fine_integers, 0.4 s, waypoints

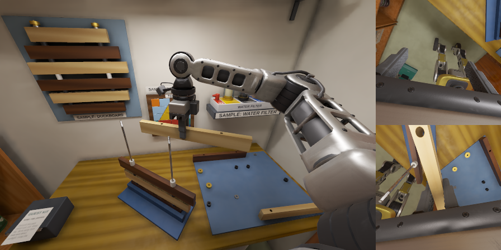R 439 -235 346, 0 0 -100, 64 -77 0, 18. L 330 219 446, 0 0 -100, 0 -100 0, 110. Base. Head -32 29. Camera 117 -48 579, 74 -47 -48, -53 -85 0
43874,-23530,34600,29498,10705,-61,1790,33002,21928,44581,-31409,-15,-2,11000,0,0,0,-5595,5001

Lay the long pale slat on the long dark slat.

50326,-10457,42570,30415,7871,6,24,32991,21942,44577,-31419,-16,4,11000,-1,-6,-1,-5599,5007
